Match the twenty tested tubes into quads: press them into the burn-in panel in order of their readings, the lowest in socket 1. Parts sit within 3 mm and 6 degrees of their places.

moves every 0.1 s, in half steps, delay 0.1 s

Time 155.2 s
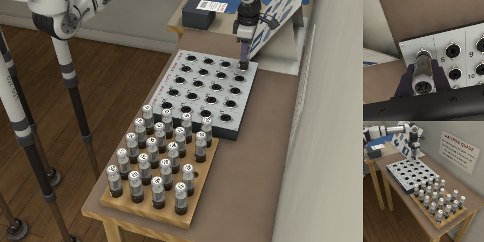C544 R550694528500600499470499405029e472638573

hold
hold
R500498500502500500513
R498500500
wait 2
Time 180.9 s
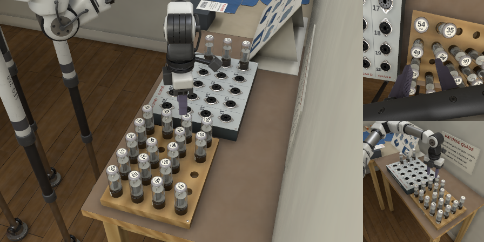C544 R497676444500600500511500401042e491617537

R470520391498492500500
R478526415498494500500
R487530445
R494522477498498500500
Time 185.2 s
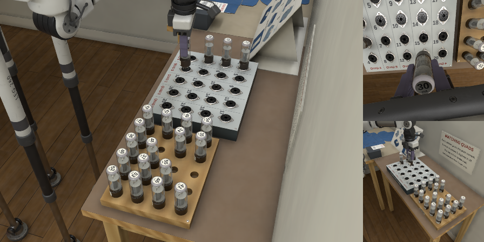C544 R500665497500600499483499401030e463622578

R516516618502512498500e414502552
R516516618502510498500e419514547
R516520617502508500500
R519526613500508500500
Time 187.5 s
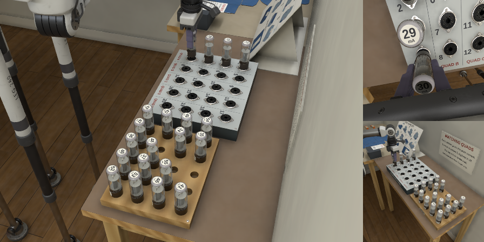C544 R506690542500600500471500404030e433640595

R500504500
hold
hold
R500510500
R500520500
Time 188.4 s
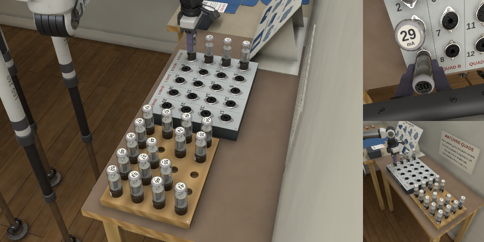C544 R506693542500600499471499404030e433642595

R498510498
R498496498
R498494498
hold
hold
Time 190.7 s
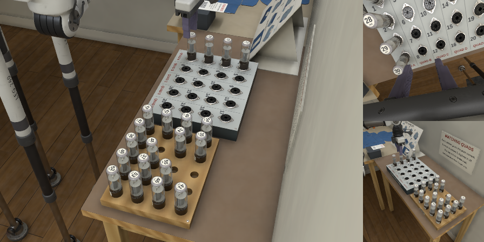C544 R504667520500600500457500410042e447626588

R486516380498520500500
R486516382498520500500e580488437
R486516382498522500500e579486429
R486516382500522500500
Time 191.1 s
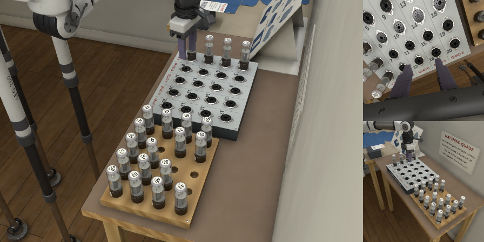C544 R502670497500600500445500416042e464624577

R486516382500520500500
R486516382498520500500
R484514382498520500500
R486516382498518500500
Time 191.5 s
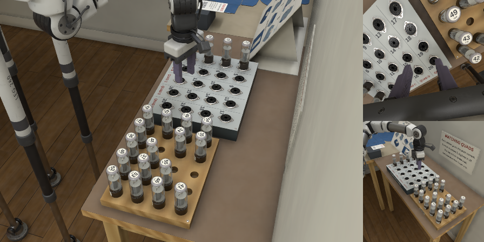C544 R499674473500600501433500425042e480622560

R486516380498516500500
R488520382498516500500
R487522390500514500500
R490528415500510500500
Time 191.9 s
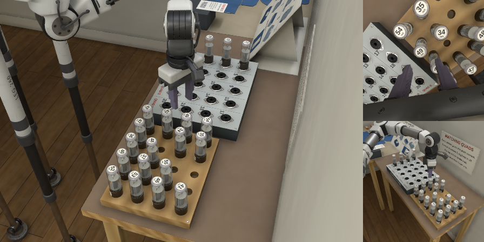C544 R497677449500600500425500434042e492622539

R493530444498506500500
R498522475
R499512492
hold
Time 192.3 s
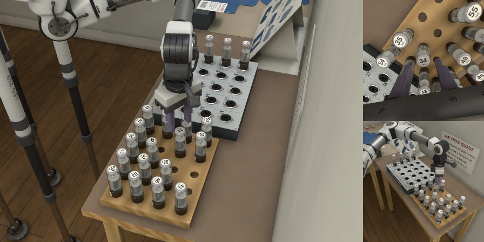C544 R495682436499600500422500438042e496624527

hold
hold
R502518502
R502538500
R502558500
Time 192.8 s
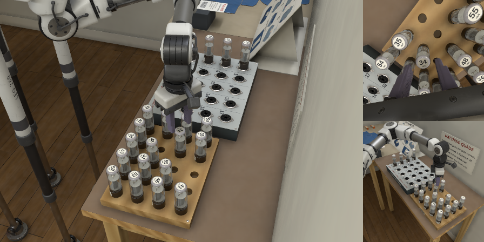C544 R495684436500600500422500438042e496625527

R502562500
R502560502
R500550502500500500479
R500532500
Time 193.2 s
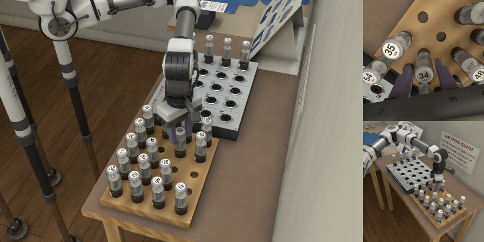C544 R496695436500600500422499438042e497631527

R500514500
hold
hold
R500500500
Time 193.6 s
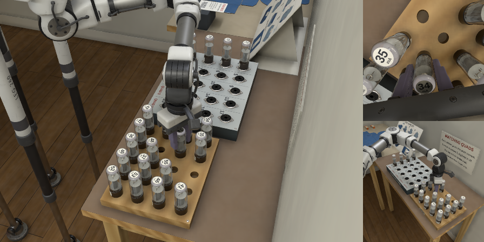C544 R496700436500600500422500438030e497633526

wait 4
R500480500
R500456500
R500424500
R500402498500498500500
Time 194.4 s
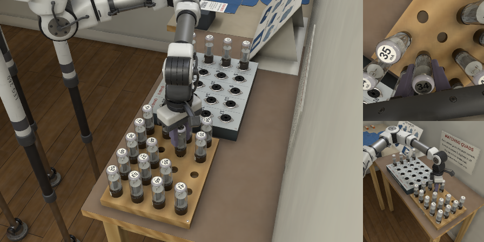C544 R496696436500600500422499438029e497631527

R498388498500494500500
R498386500500490500500
R502388502500488500500
R508394510500486500500
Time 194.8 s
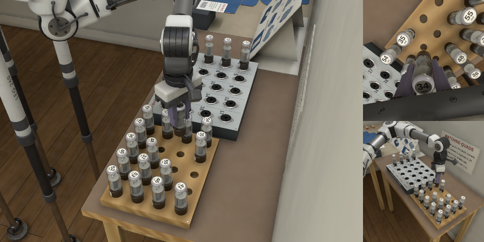C544 R496675436500600499424500435029e495621527

R526416537500484500500
R543446566502482500500
R558480587502482500500
R561504592500482500500
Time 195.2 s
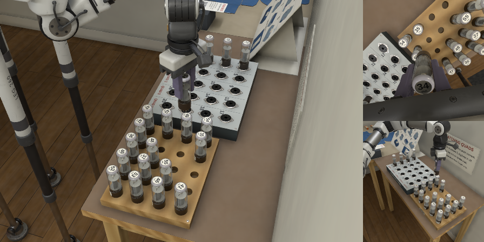C544 R500658443500600500431500427029e491613532

R563518594500480500500e475512577
R563520594500480500500
R563520594502480500500
R563522594502480500500
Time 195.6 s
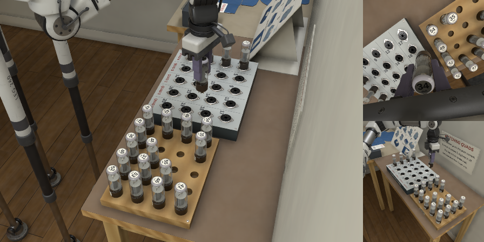C544 R512660462500600499442499419029e486616547

R563524594500478498500
R563522594500480498500
R563520594500480500500
R563522594502482500500
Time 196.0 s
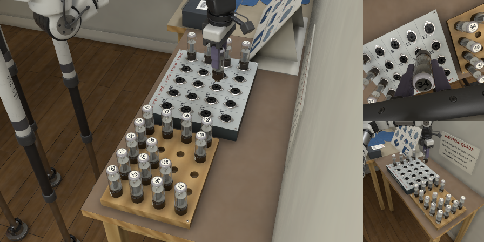C544 R524664481500600499454499411029e481620559

R563524594502484498500
R561526592500486498500
R560530589500486500500
R557536583500488500500
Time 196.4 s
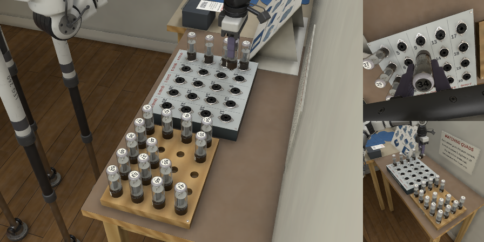C544 R536669499500600500464500407029e476624566

R538542559502492498500
R521542532
R508530512
R502514502500500500500
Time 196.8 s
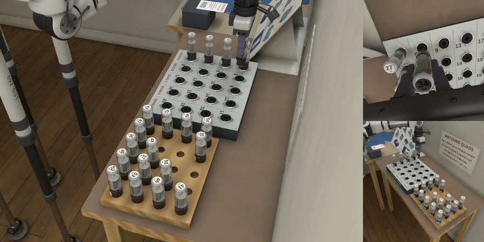C544 R544677512500600500470500405029e475628569

R500504498
hold
hold
hold
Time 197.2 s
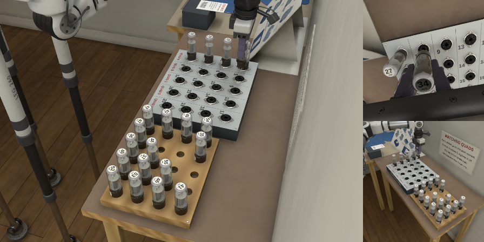C544 R545679512500600500470500405029e475629569

hold
R500516500
R500532502
R500544502
R500540502
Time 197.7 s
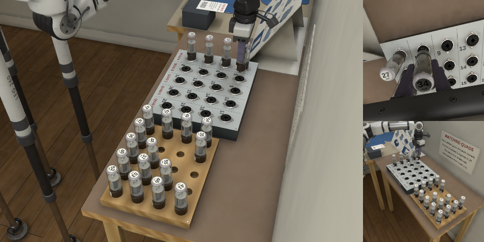C544 R545683512500600500470500405029e475631569

R500532500
R500522500
R500516500
R500512500
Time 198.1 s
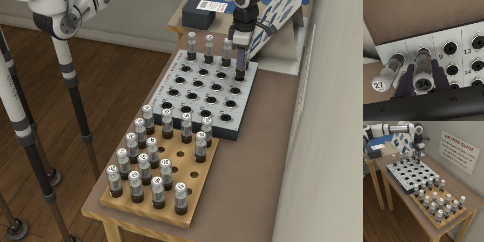C544 R545689512500600500470500405029e475634570

R500508500
hold
hold
hold
R500510500
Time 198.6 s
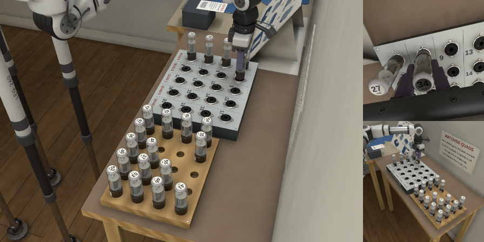C544 R545691512500600500470500405029e475635570

R500520500
R500524500
R500522500
R500524500
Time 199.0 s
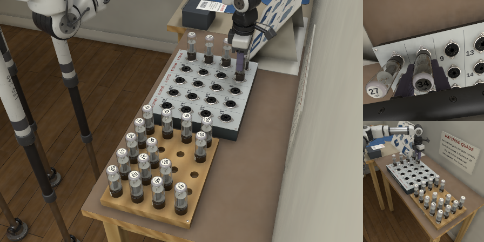C544 R545692512500600500470500405030e475636570

hold
R498508500
R498496500
R498494500
hold
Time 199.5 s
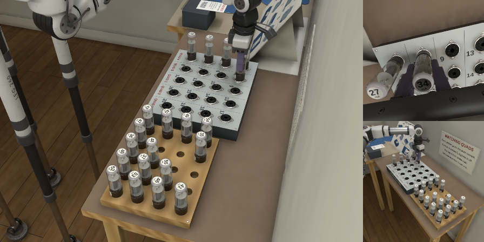C544 R545692512500600500470500405029e475636570

hold
R498496500500500500513
R498498500
R498500500
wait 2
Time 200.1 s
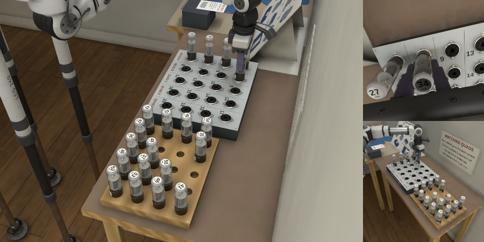C544 R545692512500600499470500405029e475636570

hold
hold
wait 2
R500480500
R500456498
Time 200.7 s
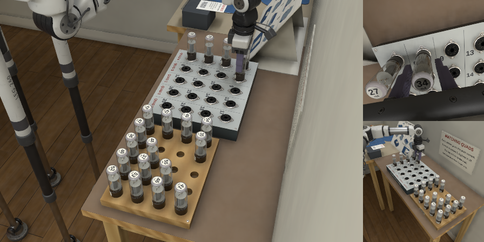C544 R544692512500600500470500405042e475636570

R500424498
R499406496
R490402476500498500500
R476418449500496500500
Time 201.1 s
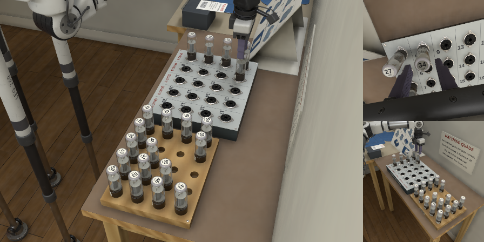C544 R544677512500600500470500405042e475629569

R465452421
R458482405500496502500
R453504398500496502500
R453514398500496500500
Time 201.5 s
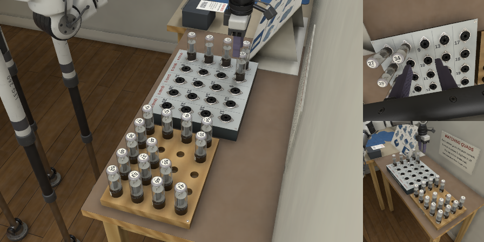C544 R538668496500600500473500404042e478622564

R453518398500496500500
R453518396498494500500
R453518398
R453518398498496502500
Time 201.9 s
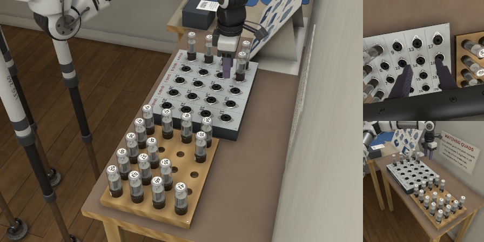C544 R528671475501600500476500403042e484622555

R453516398500496502500
R453516398500496500500
R453518398500496500500
R455518399498496500500
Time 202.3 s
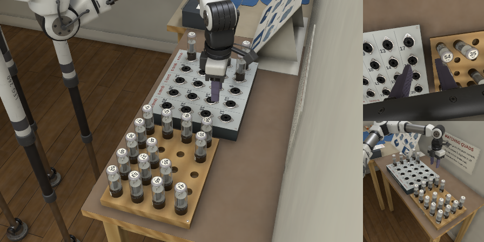C544 R519675455500600501479501402042e490622542

R455522399498496500500
R458524405
R468528429
R479528456
